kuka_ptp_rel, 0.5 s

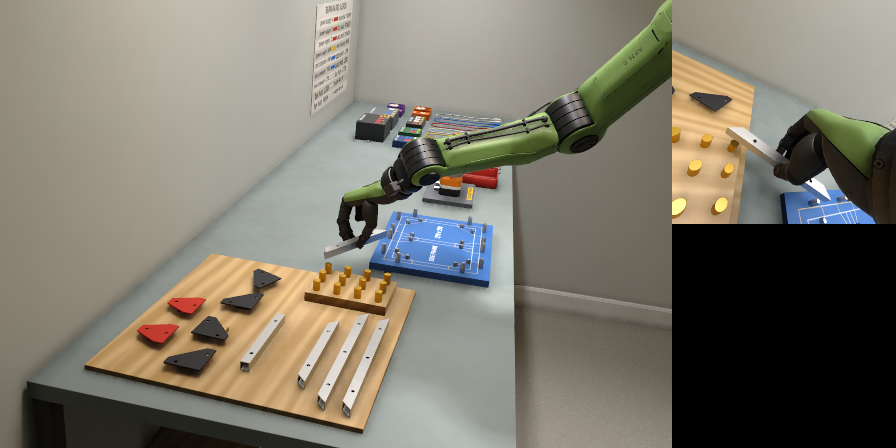R joints 4 39 71 -57 68, 444 -564 76, 4 -8 -100, 42 -90 9, 10, tips 15 35 124, 23 60 125, 6 59 126, -10 43 56. Torso joints 907. Base. Camera 1054 535 592, -43 -83 -36, -90 43 7

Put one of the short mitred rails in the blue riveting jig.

PTP_REL {A1 -0.10, A2 -0.08, A3 0.28, A4 -0.12, A5 0.12}
GRIP(0.0)
SET_base({forward -3.1, left 0.1, turn_left -2.06})
